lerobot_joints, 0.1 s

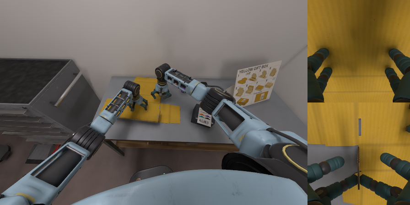R joints 61 20 -63 58 59 -88 -38, 577 -168 55, 0 0 -100, 34 94 0, 51, tips 19 -27 111, 19 40 122, -19 7 116, -19 -7 117. L joints 45 -5 -44 55 24 -83 -73, 560 -1 20, 17 -7 -98, 37 93 0, 96, tips 19 56 131, 19 -56 131, -19 -55 131, -19 56 131. Torso joints 731. Base. Head -12 53. Camera 121 -17 623, 59 -13 -80, -21 -98 0
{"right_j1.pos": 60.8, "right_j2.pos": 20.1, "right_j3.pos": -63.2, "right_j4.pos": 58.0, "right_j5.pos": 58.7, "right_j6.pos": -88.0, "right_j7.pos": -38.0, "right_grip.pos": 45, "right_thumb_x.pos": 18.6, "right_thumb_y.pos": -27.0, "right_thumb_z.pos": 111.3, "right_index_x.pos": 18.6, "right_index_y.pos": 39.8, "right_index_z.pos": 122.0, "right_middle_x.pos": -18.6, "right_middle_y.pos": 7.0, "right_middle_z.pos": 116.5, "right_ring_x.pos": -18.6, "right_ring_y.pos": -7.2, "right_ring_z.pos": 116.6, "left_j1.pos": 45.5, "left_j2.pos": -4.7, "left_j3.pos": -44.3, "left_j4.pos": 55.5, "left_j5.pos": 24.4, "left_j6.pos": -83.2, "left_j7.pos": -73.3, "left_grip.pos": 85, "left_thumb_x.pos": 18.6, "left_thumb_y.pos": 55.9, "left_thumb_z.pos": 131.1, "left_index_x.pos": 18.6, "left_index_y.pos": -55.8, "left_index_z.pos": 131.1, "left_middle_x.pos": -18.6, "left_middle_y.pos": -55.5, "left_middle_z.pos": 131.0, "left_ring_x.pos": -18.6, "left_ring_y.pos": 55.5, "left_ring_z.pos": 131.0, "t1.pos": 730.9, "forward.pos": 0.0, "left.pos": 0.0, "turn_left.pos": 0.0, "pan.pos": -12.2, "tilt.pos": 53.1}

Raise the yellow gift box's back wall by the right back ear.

{"right_j1.pos": 60.6, "right_j2.pos": 20.6, "right_j3.pos": -63.1, "right_j4.pos": 59.5, "right_j5.pos": 58.8, "right_j6.pos": -88.7, "right_j7.pos": -37.1, "right_grip.pos": 46, "right_thumb_x.pos": 18.6, "right_thumb_y.pos": -27.9, "right_thumb_z.pos": 111.2, "right_index_x.pos": 18.6, "right_index_y.pos": 39.5, "right_index_z.pos": 122.1, "right_middle_x.pos": -18.6, "right_middle_y.pos": -0.8, "right_middle_z.pos": 111.9, "right_ring_x.pos": -18.6, "right_ring_y.pos": 0.5, "right_ring_z.pos": 112.1, "left_j1.pos": 44.6, "left_j2.pos": -4.6, "left_j3.pos": -44.7, "left_j4.pos": 54.0, "left_j5.pos": 24.0, "left_j6.pos": -80.6, "left_j7.pos": -73.8, "left_grip.pos": 72, "left_thumb_x.pos": 18.8, "left_thumb_y.pos": 41.8, "left_thumb_z.pos": 133.2, "left_index_x.pos": 18.6, "left_index_y.pos": -28.8, "left_index_z.pos": 133.1, "left_middle_x.pos": -18.6, "left_middle_y.pos": -55.9, "left_middle_z.pos": 130.9, "left_ring_x.pos": -18.6, "left_ring_y.pos": 55.9, "left_ring_z.pos": 131.0, "t1.pos": 729.7, "forward.pos": -0.1, "left.pos": -0.1, "turn_left.pos": 0.0, "pan.pos": -12.3, "tilt.pos": 53.1}
